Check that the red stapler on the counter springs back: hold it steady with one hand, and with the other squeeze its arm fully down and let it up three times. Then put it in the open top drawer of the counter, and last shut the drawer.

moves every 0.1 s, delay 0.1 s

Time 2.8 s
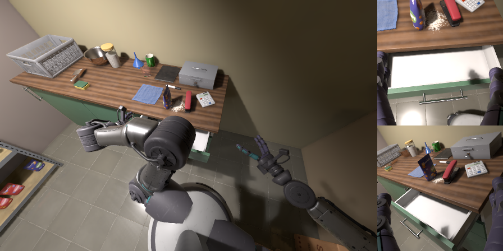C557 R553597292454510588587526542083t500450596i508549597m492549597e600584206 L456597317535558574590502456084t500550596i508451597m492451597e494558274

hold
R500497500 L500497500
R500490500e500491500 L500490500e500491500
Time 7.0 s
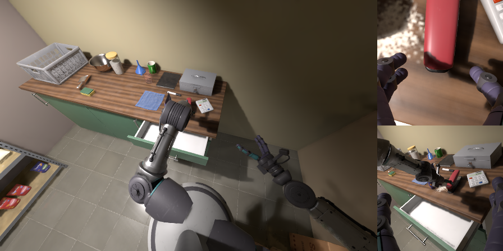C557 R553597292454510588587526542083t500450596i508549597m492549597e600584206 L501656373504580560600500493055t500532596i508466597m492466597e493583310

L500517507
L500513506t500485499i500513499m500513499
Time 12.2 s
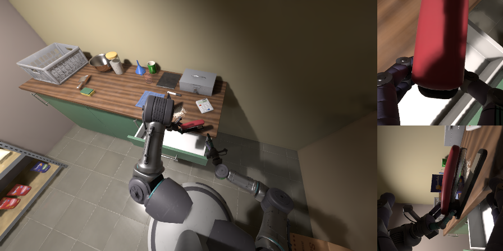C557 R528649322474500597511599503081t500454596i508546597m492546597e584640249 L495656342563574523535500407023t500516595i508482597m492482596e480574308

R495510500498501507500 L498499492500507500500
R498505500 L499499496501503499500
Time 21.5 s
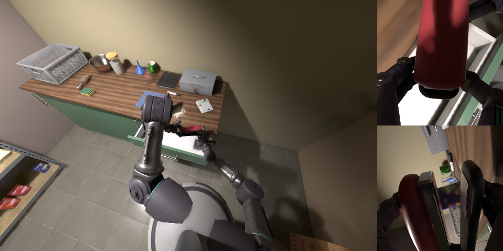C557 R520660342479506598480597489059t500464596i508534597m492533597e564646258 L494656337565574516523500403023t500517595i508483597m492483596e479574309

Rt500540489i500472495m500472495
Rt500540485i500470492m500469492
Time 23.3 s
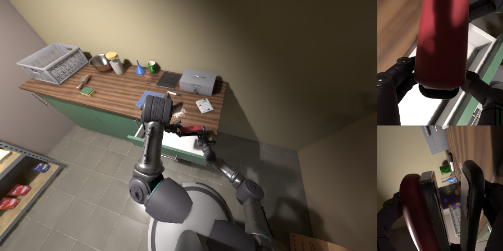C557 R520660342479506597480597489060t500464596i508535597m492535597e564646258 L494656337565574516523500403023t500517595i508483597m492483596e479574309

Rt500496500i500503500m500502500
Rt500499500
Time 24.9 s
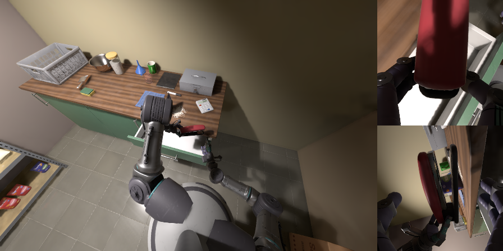C557 R526659317479507598480597489069t500460596i508540597m492539597e581649244 L494656338566574514521500402023t500517595i508483597m492483596e479575309

R508499454 L489502506500513497500
R506499465 L487503507499516497500
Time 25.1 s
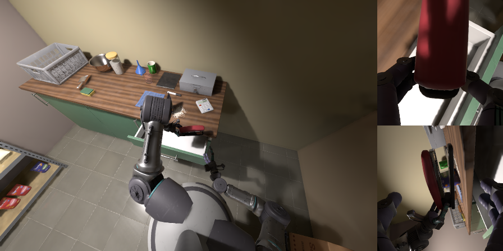C557 R528659306479507598480597489069t500460596i508540597m492539597e585650237 L492656339567573509514500401023t500517595i508483597m492483596e477576311

R504499477 L487505507499517498500
R502500489 L488513507500515498500
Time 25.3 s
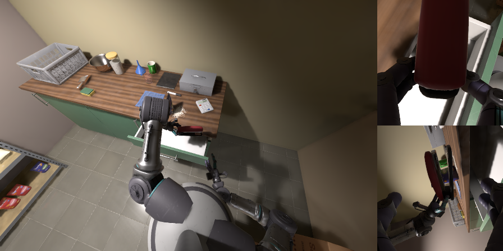C557 R530659297479506598480597489069t500460596i508540597m492539597e588650231 L489657340569572501502499400023t500517595i508483597m492483596e475580313

R501500497 L490523506500513498500
L494532503500508498500
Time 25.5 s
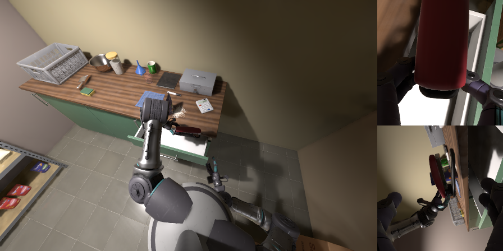C557 R530659295479506598480597489069t500460596i508540597m492539597e589650228 L487660341569571492490499400023t500517595i508483597m492483596e474585316

L498538501
L499540500
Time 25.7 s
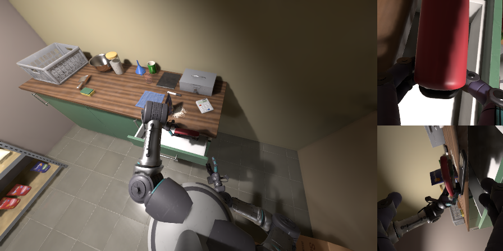C557 R530659294479506598480597489069t500460596i508540597m492539597e589650228 L485667342570571487483498401023t500517595i508483597m492483596e472592319

L499540499
L500538499
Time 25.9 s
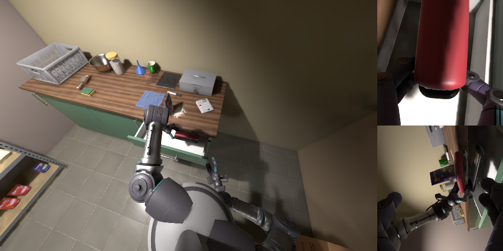C557 R530659294479506598480597489069t500460596i508540597m492539597e589650228 L485676342570570487483499401023t500517595i508483597m492483596e471600321

L500534500
L500527500
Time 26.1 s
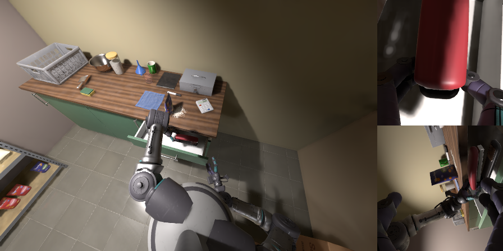C557 R530659294479506598480597489069t500460596i508540597m492539597e589650228 L485685342570571487483499401023t500517595i508483597m492483596e471608322

L500520500
L500517500
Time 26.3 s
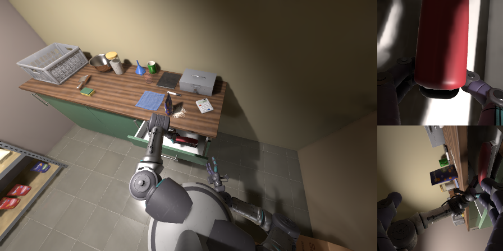C557 R530659294479506598480597489069t500460596i508540597m492539597e589650228 L485692342570571487483499401023t500517595i508483597m492483596e471614322

L499515500
L499512499
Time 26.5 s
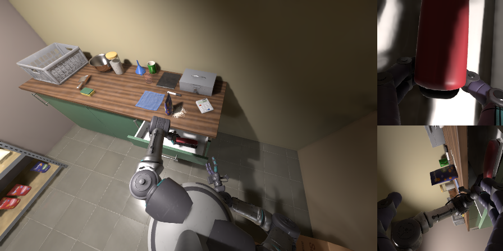C557 R530659295479506598480597489069t500460596i508540597m492539597e589650228 L485696342570571487483499401023t500517595i508483596m492483596e470619322

L500509499
L500505499t500467480i500530480m500526489
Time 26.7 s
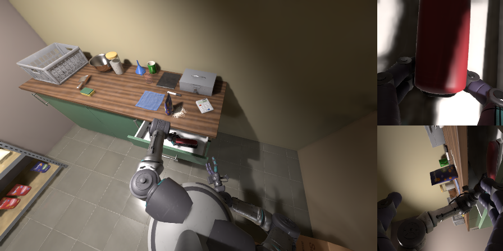C557 R530659295479506598480597489069t500460596i508540597m492539597e589650228 L485699342570570487483499401023t500518595i508483596m492484596e470622321

L500502500
hold
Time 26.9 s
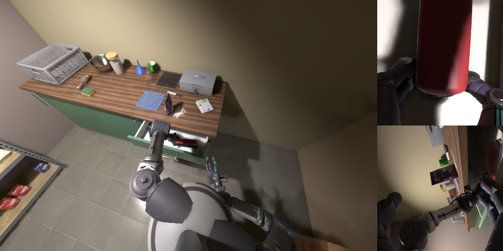C557 R530659295479506598480597489069t500460596i508540597m492539597e589650229 L485700342570570488483499401023t500518596i508484596m492484596e470623321

hold
L500501499499500501500t500473486i500523487m500519493
Lt500490497i500509497m500507499
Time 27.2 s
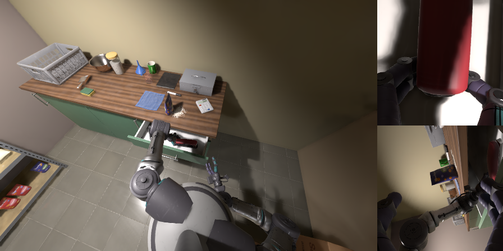C557 R530659295479506598480597489069t500460596i508540597m492539597e589650229 L485700343570570488483499401023t500518596i508484596m492484596e470623321

L500500500t500501500i500500501m500500501
L500499500i500499500m500499500
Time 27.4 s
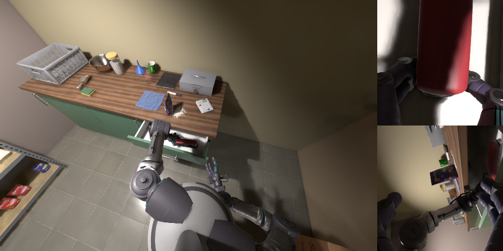C557 R530659295479506598480597489069t500460596i508540597m492539597e589650228 L485700342570571487483499401024t500519596i508484596m492484596e470623321

hold
Lt500499500i500499500m500499500
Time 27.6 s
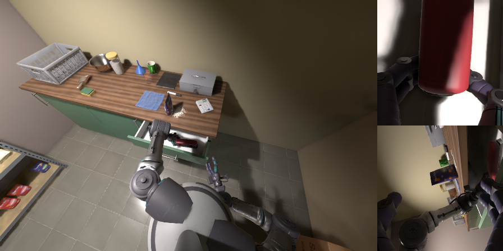C557 R530659295479506598480597489069t500460596i508540597m492539597e589650228 L485699342570571487483499401027t500521596i508483597m492483596e470623321

Lt500502500i500497500m500497500
Lt500506499i500493500m500491500
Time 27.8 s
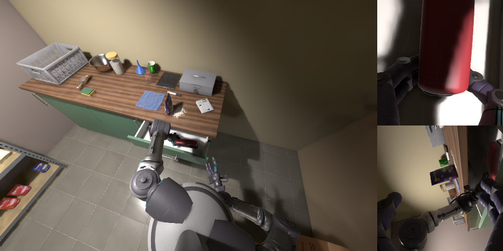C557 R530659295479506598480597489069t500460596i508540597m492539597e589650228 L485699342570571487483499401028t500521596i508482596m492483596e470623321

Lt500511499i500490500m500486500
L500498500t500509500i500490501m500489501
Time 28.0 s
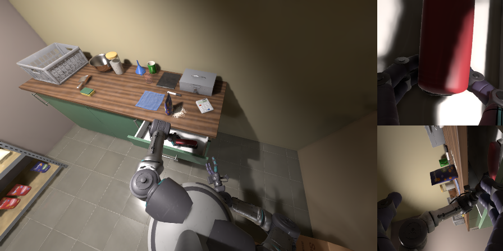C557 R530659295479506598480597489069t500460596i508540597m492539597e589650228 L485699342570571487483499401030t500522596i508481596m492482596e470623321

L498491500t500505500i500493500
L495484500i500496500
